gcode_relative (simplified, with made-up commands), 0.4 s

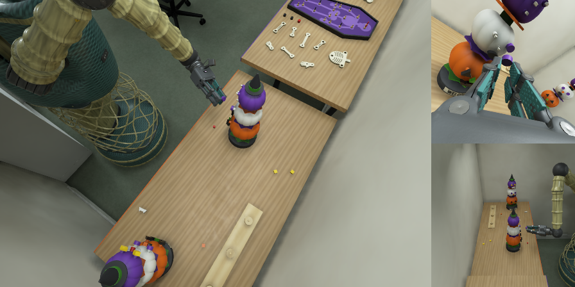R 738 -151 213, 67 -72 -17, -61 -66 43, 18. Base. Camera 809 -649 947, -7 38 -92, 99 15 -1

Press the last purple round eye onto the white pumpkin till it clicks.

G91 G1 X21.5 Y6.7 Z3.8 A-1.5 B-1.2 C1.9 S10.1
